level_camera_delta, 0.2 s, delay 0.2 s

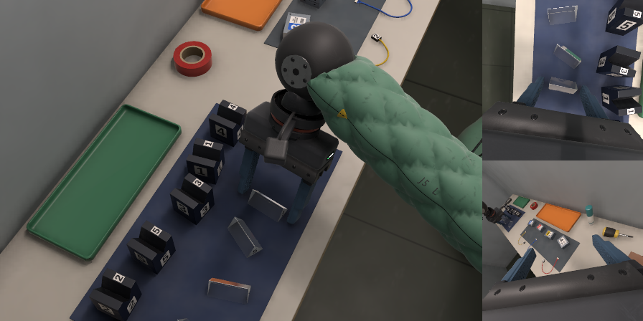R 299 478 1069, -72 56 -42, -35 23 91, 110. L 25 652 377, -23 92 -31, -81 0 58, 70. Camera 1491, -2 83 56, 100 2 0

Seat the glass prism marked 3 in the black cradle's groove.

R500500500500500500500 L500500500500501500488
